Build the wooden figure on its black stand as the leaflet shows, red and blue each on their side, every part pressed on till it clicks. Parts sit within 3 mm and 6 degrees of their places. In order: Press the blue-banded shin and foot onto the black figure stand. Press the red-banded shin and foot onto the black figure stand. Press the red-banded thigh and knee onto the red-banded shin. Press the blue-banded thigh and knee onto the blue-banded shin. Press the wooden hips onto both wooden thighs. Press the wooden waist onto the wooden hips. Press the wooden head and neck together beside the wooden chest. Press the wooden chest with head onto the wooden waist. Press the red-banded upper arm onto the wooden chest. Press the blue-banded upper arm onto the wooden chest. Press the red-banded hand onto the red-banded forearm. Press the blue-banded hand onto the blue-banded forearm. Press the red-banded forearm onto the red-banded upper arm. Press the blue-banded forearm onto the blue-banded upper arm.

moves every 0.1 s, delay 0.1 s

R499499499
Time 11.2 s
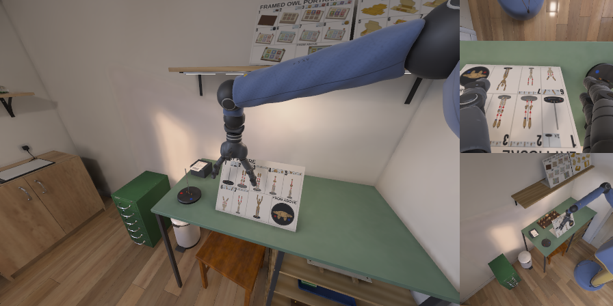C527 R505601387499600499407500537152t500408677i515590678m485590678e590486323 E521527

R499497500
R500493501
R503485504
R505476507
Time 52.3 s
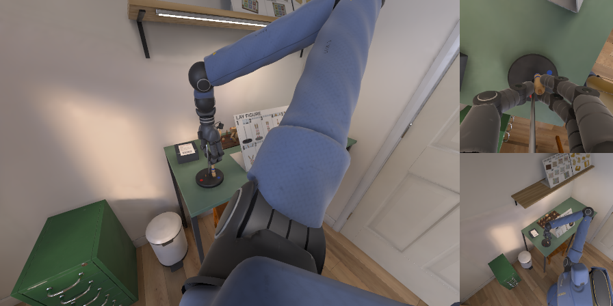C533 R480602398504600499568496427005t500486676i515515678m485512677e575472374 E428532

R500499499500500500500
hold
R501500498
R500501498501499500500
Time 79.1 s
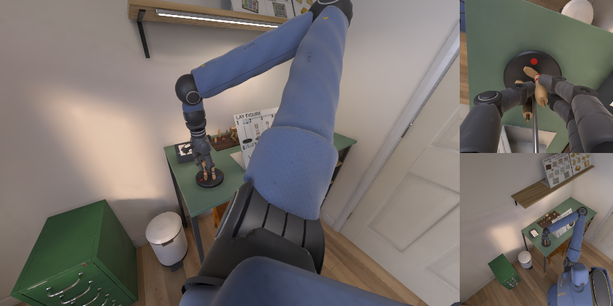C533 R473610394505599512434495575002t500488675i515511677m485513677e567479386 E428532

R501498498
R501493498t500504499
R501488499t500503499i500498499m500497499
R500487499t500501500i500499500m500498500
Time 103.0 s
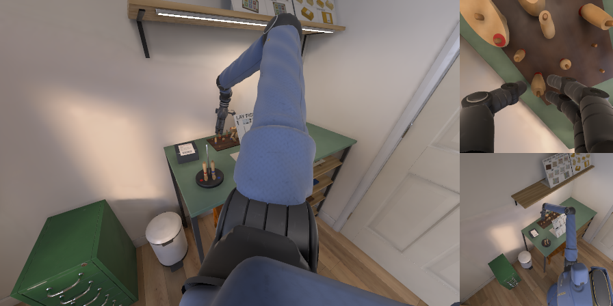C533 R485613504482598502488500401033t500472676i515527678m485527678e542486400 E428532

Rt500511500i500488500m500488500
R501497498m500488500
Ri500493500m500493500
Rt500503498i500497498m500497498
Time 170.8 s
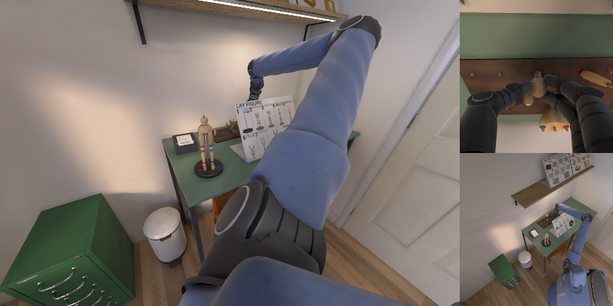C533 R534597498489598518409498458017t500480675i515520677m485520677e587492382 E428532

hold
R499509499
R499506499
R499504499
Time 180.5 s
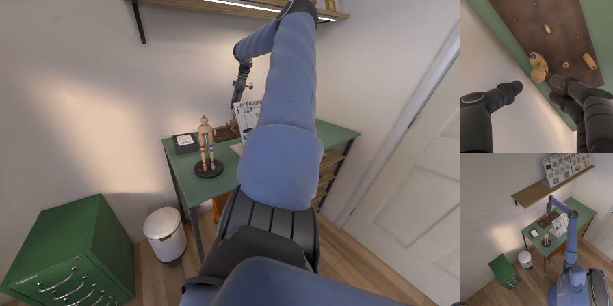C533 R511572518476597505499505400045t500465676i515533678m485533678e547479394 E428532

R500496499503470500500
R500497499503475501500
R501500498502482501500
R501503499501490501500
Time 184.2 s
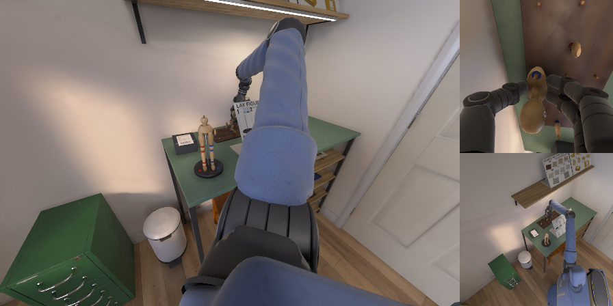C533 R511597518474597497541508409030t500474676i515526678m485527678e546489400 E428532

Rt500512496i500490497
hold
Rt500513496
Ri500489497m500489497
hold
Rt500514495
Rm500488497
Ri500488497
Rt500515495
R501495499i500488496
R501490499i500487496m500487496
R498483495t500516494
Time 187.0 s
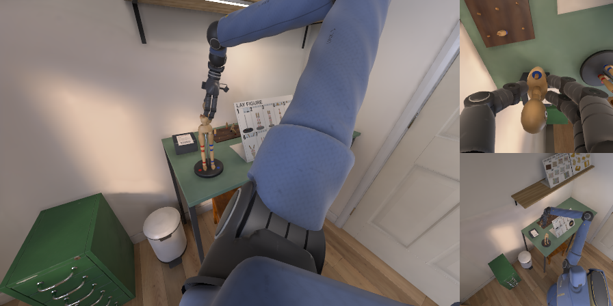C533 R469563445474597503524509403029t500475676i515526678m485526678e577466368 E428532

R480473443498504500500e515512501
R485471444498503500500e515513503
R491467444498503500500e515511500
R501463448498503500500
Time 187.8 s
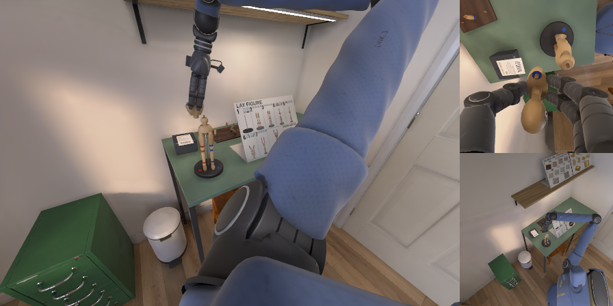C533 R469536404475597505515509402029t500475676i515526678m485526678e593467354 E428532

R523476476498501500500
R516488483
R509498489499500500500
R503504495
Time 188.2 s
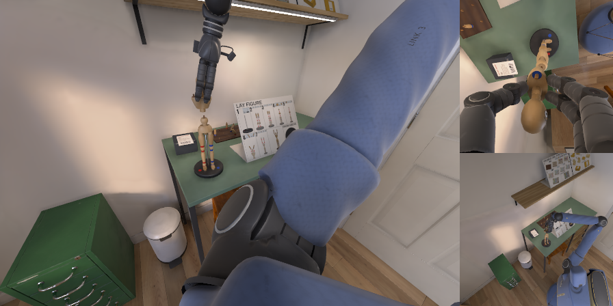C533 R476530397474597504514508401029t500475676i515526678m485526678e599467346 E428532

hold
hold
R500498498
hold
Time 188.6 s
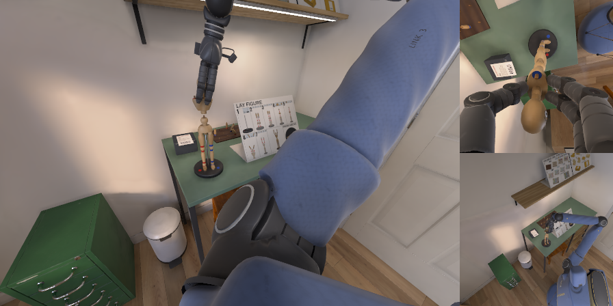C533 R477531396474597504514508401029t500475676i515526678m485526678e600468346 E428532

R500500499
R499503500499500500500
R498505500498500499500
R499505499
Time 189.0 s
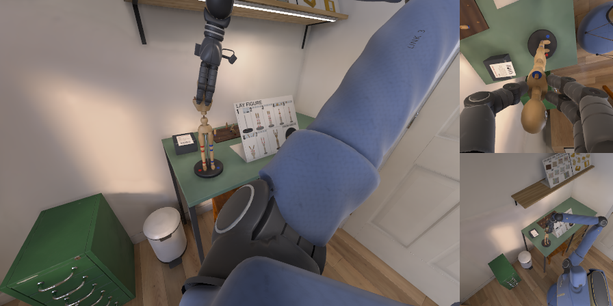C533 R477532397475597502514506401029t500475676i515526678m485526678e599468347 E428532

R499504498
R500504498
R500503499i500486495
hold
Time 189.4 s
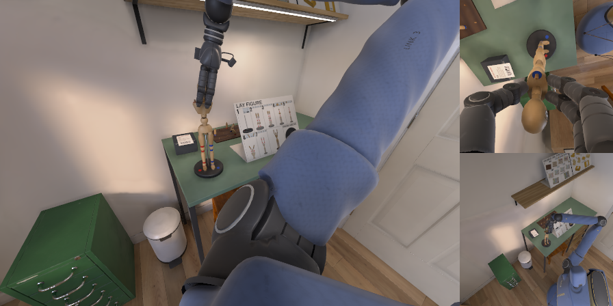C533 R477535397475597502514506401029t500475676i515526678m485526678e599469348 E428532

hold
hold
R500502498t500523491i500480493m500480493
R500506498t500527489i500478492m500477492
R500507499t500528488i500477491m500477491
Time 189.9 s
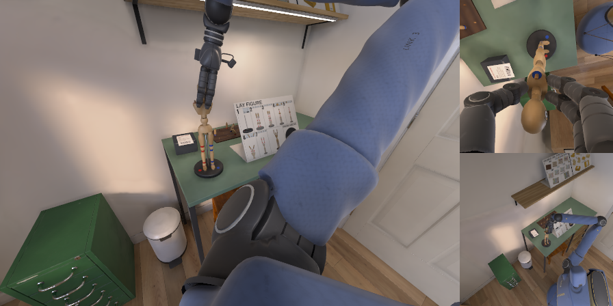C533 R477535397475597502514506401028t500475676i515526678m485526678e600470349 E428532

R500508499
R500509498
R499510499t500528487i500478492m500478492
R499511499
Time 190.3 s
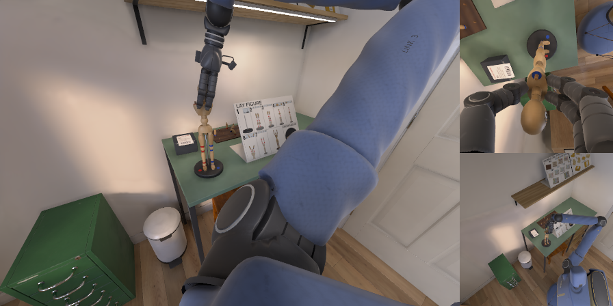C532 R477536397475597503514507401027t500475676i515525677m485525677e600471350 E428532

hold
hold
R499506499
R499502499
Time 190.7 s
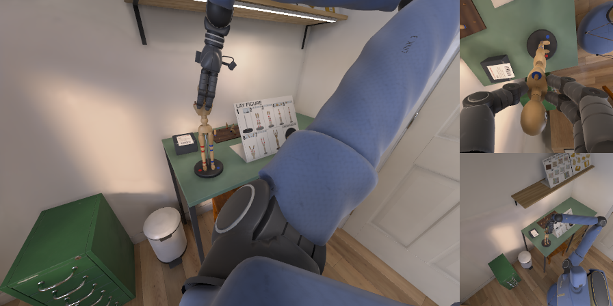C532 R477536397475597503514506401027t500475675i515525677m485525677e600470350 E428532

R499499499
R500496498500500500500
R500496498
hold
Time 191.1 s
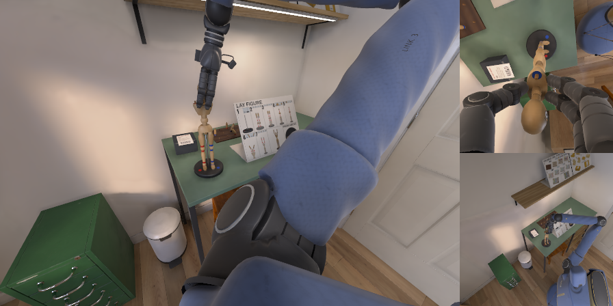C533 R477535397475597502514506401028t500475675i515525677m485526677e600470349 E428532

hold
R500498498t500515495i500489497m500488497
R500500498t500501500i500499500m500499500
Rt500499500i500501500m500501500
Rt500498500i500503500m500503500
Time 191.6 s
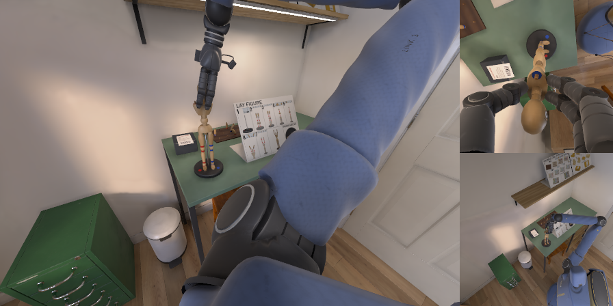C533 R477536396475597502514506401030t500474676i515526678m485526678e600470349 E428532

Rt500497500i500504500m500504500
Rt500495500i500506500m500506500
R500500499t500493500
Rm500503500
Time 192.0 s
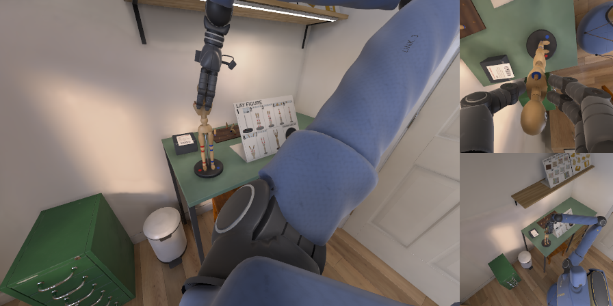C533 R477536397475597502514506401037t500471676i515530678m485530678e600470349 E428532

hold
hold
hold
R500497499
R500494499e500496500
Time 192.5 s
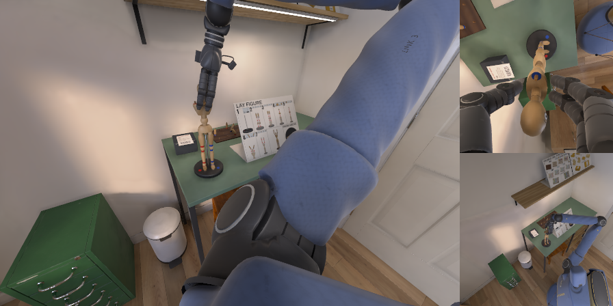C533 R477536397475597502514506401045t500465676i515533678m485533678e600470349 E428532

R499490498e500492501
R499487498e500489502
R500485499e501487502
R500482499e501484502
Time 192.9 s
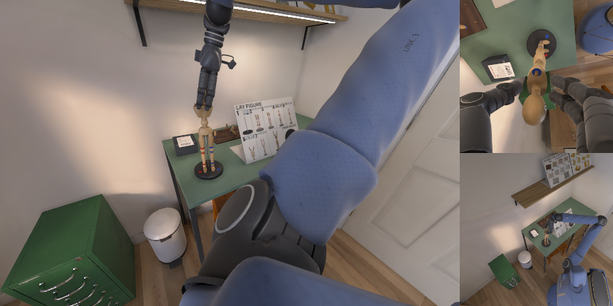C533 R477536396475597502514506401045t500465676i515533678m485533678e600469349 E428532

R500478499e500481502
R500475498e500479501
R500472498e499477500
R499474499e499478500
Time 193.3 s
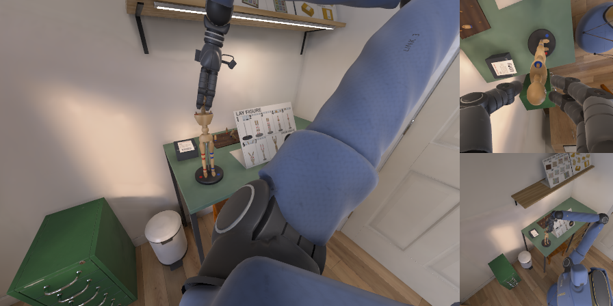C533 R477535396475597502514506401045t500465676i515533678m485533678e600468348 E428532

R499477499e500480501
R500478499e500481502
R500477499e501480502
R500477499e500480502
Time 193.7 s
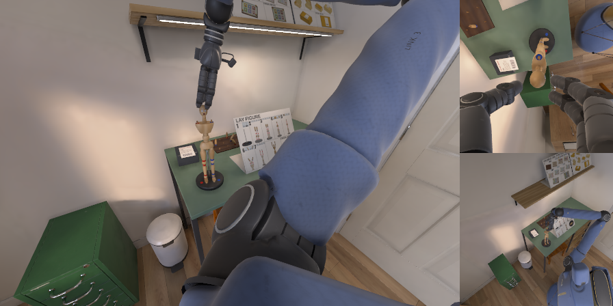C533 R477534397475597502514506401045t500465676i515533678m485533678e599468348 E428532

R500479498e501481503
R499477498e500480502
R499477499e500480502
R500478499e500481502
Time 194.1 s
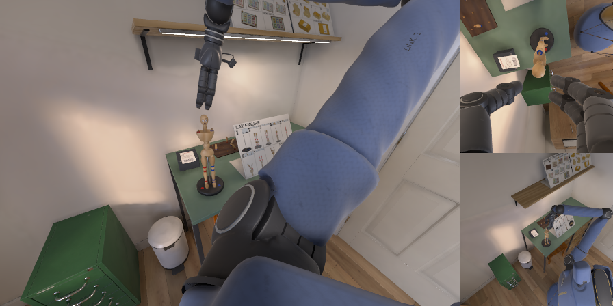C533 R476534396475597502514506401045t500465676i515533678m485533678e599468348 E428532

R500478499e500481502
R500478498e500481502
R500478498e500481502
R500478498e500481502
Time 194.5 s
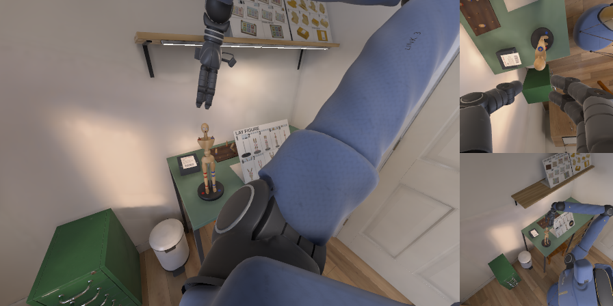C533 R477534396475597502514506401045t500465676i515533678m485533678e599468348 E428532

R499479499e500481502
R499479499e500481502
R500478499e500481502
R500478498e501481502
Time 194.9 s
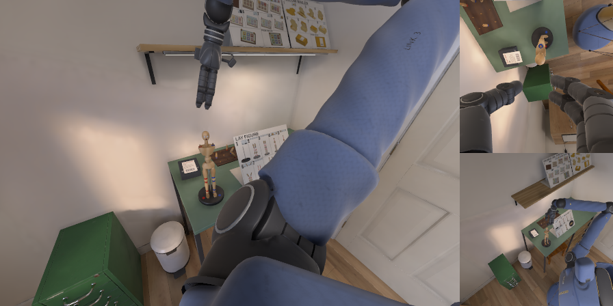C533 R476534396475597502514506401045t500465676i515533678m485533678e599468348 E428532

R500478498e501481502
R500477498e500480502
R499477499e500480502
R499478499e500480502
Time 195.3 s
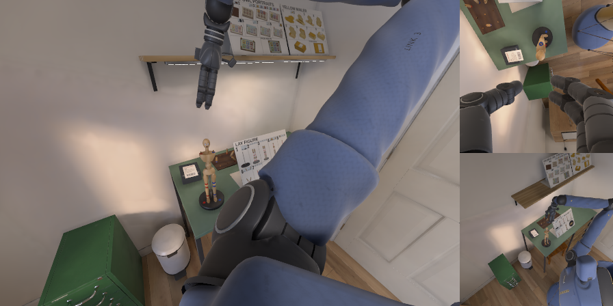C533 R477534396475597502514506401045t500465676i515533678m485533678e599468348 E428532

R499477498e500480502
R500478498e501480502
R500478498e501480502
R500477499e500480502
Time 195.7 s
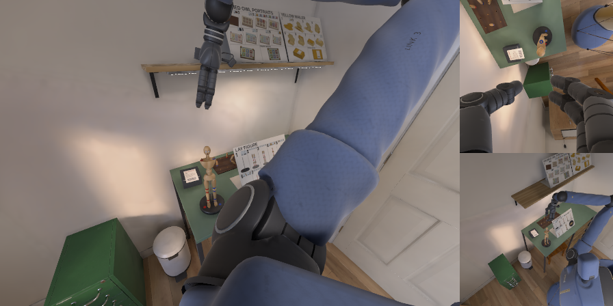C533 R477534396475597502514506401045t500465676i515533678m485533678e600468348 E428532

R500476499e500480502
R499477498e500480502
R499478498e500480502
R500478498e500480502
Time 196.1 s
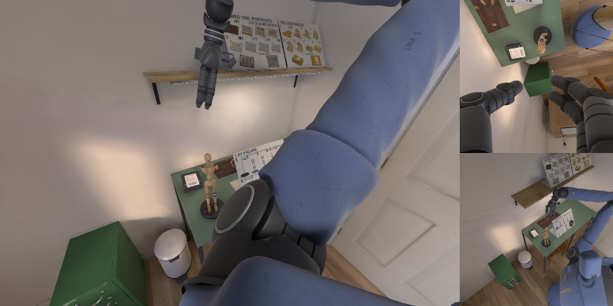C533 R476534396475597502514506401045t500465676i515533678m485533678e599468348 E428532

R500477498e500480502
R500477498e500480502
R500478499e500481502
R500479499e500481502
